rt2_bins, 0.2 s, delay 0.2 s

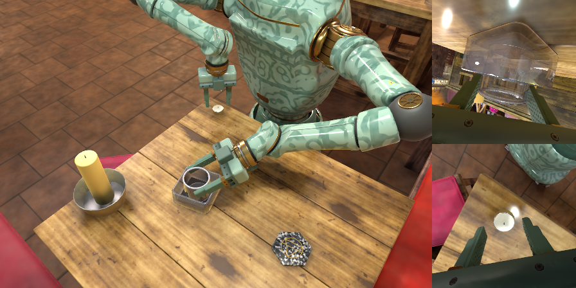R 373 -5 42, 0 0 -100, -84 54 0, 57. L 625 217 63, 84 -36 -41, 40 92 0, 67. Camera 878 628 690, -42 -55 -72, -77 63 -2

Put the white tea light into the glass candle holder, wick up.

0 128 128 124 128 128 128 122 128 128 128 128 128 128 122
